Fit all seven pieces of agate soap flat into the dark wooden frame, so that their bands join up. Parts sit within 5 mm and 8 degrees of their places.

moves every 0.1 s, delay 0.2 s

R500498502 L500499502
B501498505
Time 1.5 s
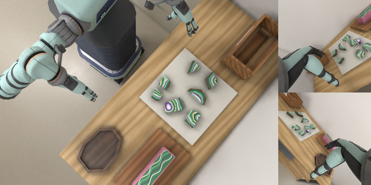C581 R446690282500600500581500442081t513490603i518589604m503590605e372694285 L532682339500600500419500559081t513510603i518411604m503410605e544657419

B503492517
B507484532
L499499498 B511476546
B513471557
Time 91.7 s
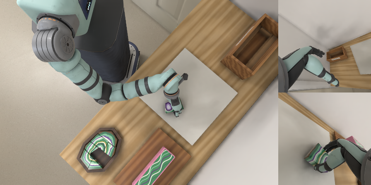C581 R536751273500600500533500405050t513508605i517571606m504570605e457725284 L549636353500600500402499520081t513510603i518411604m503410605e510604430

Rt500514499i500491500m500495500
hold
R499493501t501514498i500490499m500493499
R499488501
R499481501m500494499
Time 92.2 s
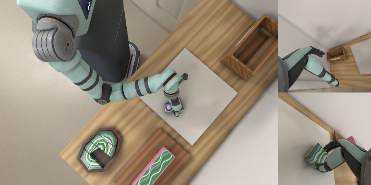C581 R536750273500600500533500405048t513509605i518570606m504570605e457725284 L549636353500600500402499520081t513510603i518411604m503410605e510604430

R499476501i500492499e507497502
R499478501e507497502
R499484501
R499491501
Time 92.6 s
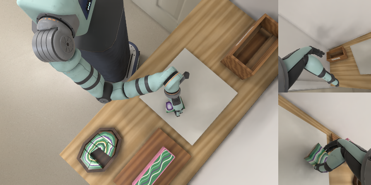C581 R536742273500600500533500406048t513509604i518570605m503569605e459725285 L549636353500600500402499520081t513510603i518411604m503410605e510604430

hold
hold
hold
R497490498500501500500
R492483495500503500500
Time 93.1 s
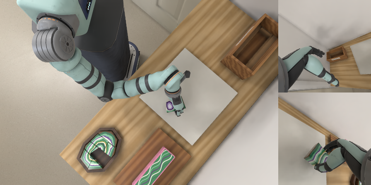C581 R536740273500600500533500405048t513509604i518570605m503569605e460725286 L549636353499600500402499520081t513510603i518411604m503410605e510604430

R479482488500506500500
R467485479499510500500
R457491472499513500500
R452497468500515500500
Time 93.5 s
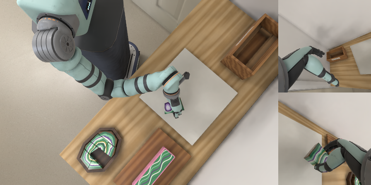C581 R530734269500600500526500403048t513509604i518570605m503569605e457727290 L550636353499600500402499520081t513510603i518411604m503410605e510604430

R451500467500517501500
R450500467499519501500
R450500467499519501500
R450501468499519501500
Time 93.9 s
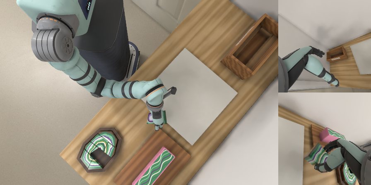C581 R510734254500600500503500400048t513509604i518570605m503569605e448732293 L549636353500600500402499520081t513510603i518411604m503410605e510604430

R450501468499520501500
R451500467500520500500e485501494
R450500467500519500500e486500492
R450500467499518501500e489500493
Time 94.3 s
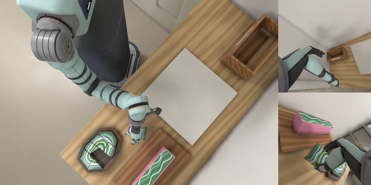C581 R489735239500600500474500404048t513509604i518570605m503569605e441733292 L549636353499600500402499520081t513510603i518411604m503410605e510604430

R450501467499518501500e492500493
R451501468499516501500e489498490
R456504471499513501500e483497487
R462507475499511500500e478497486
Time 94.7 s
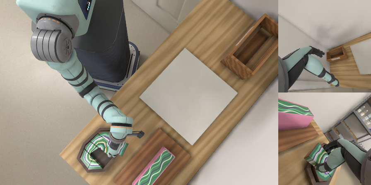C581 R467736224501600501448501414048t513509604i518570605m503569605e436733289 L549636353500600500402499520081t513510603i518411604m503410605e510604430

R474510484499507500500
R486510492499503501500
R494505498
hold
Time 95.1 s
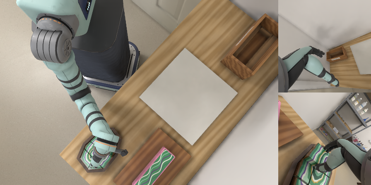C581 R453741214500600500437500422048t513509604i518570605m503569605e428732285 L549636353500600500402500520081t513510603i518411604m503410605e510604430

hold
hold
hold
R498502500
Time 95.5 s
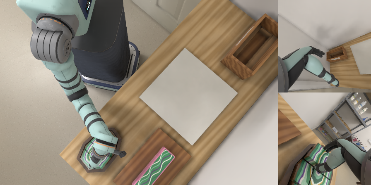C581 R453741214499600500437499422048t513509604i518570605m503569605e427732285 L549636353499600500402499520081t513510603i518411604m503410605e510604430

R498507500
R499508500
R499508501
R499506501
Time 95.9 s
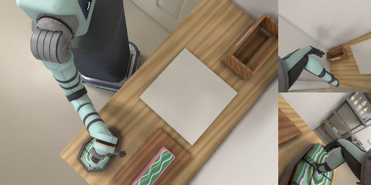C581 R452744214499600500437499422048t513509604i518570605m503569605e425732285 L549636353500600500402499520081t513510603i518411604m503410605e510604430

R499504501
R500501501500500499500
hold
hold
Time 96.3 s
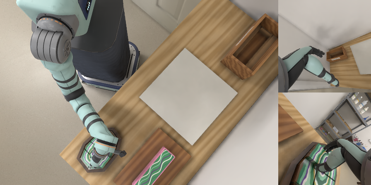C581 R452747214499600500437499422048t513509604i518570605m503569605e423732285 L549636353500600500402499520081t513510603i518411604m503410605e510604430

Rt501511499i500493500m500496499
Rt500504500i500498500m500498500
Rt500499500i500501500m500501500
Rt500499500i500501500m500501500
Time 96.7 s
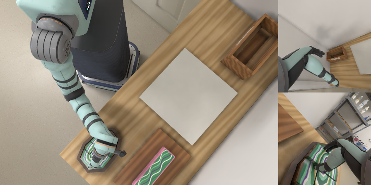C581 R452747214500600500437500422049t513508604i518571605m503569605e423732286 L549636353500600500402499520081t513510603i518411604m503410605e510604430

Rt500498500i500502500m500502500
Rt500498500i500502500m500503500
Rt500496500i500504500m500505500
Ri500503500
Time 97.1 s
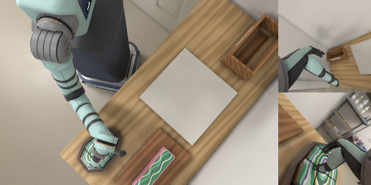C581 R452747214500600500437500422053t513506604i518573605m503572605e423732285 L549636353500600500402499520081t513510603i518411604m503410605e510604430

Rt500498500m500502500
hold
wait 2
R499492501t500495500i500505500m500505500
R499483502t500489500i500510500m500511500
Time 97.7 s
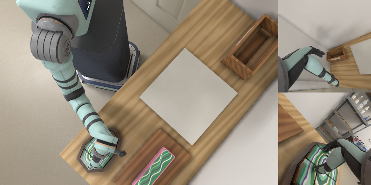C581 R452747214500600500437500422059t513503604i518575605m503575605e423732285 L549636353500600500402499520081t513510603i518411604m503410605e510604430

R501472503t500487499i500510500m500514500e517498497
R504463506i500508499
R512460517e549498509
R520462530e562497521
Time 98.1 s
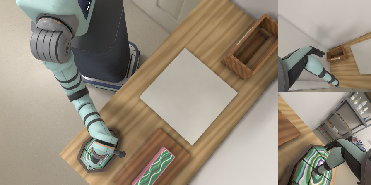C581 R454734215500600500437500422081t513490604i518588605m503589606e431732285 L549636353500600500402500520081t513510603i518411604m503410605e510604430

R527468539e561495529
R530474543e550493532
R528479541
R524483535
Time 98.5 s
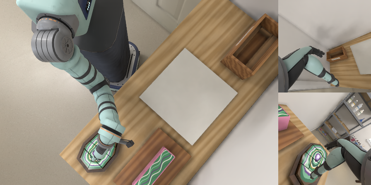C581 R466721232501600499437500422081t513490603i518589604m503590605e456730297 L550636353499600500402499520081t513510603i518411604m503410605e510604430

R517488526
R511492517
R505496508
R501498503
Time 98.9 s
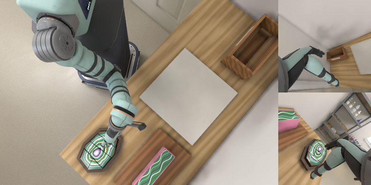C581 R472717242500600499437500422081t513490603i518589604m503590605e465727306 L549636353500600500402500520081t513510603i518411604m503410605e510604430

hold
hold
hold
hold
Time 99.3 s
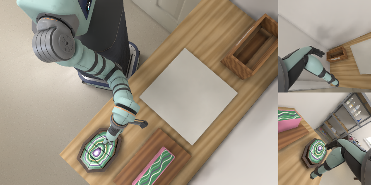C581 R473717242500600500437500422081t513490603i518589604m503590605e465727307 L549636353500600500402499520081t513510603i518411604m503410605e510604430

hold
hold
hold
hold
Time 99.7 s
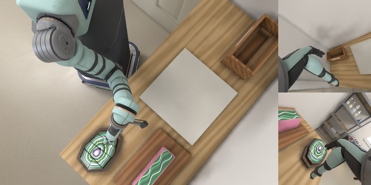C581 R473717242500600500437500422081t513490603i518589604m503590605e465727307 L549636353500600500402499520081t513510603i518411604m503410605e510604430

hold
hold
hold
hold
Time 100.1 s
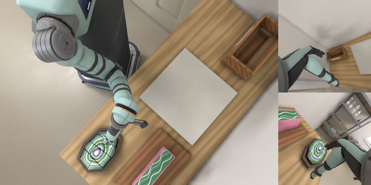C581 R473717242500600500437500422081t513490603i518589604m503590605e465727307 L549636353500600500402499520081t513510603i518411604m503410605e510604430

done
